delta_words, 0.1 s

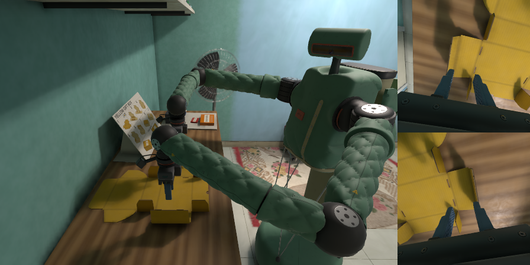R -99 541 946, -2 100 1, 1 -1 100, 39. L -103 543 635, 1 100 0, 1 0 100, 40. Base. Camera 689, 0 44 90, 100 0 0

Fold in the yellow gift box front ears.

R right 29 down 5 near 10 ccw 1 tipleft 9 L up 1 away 1
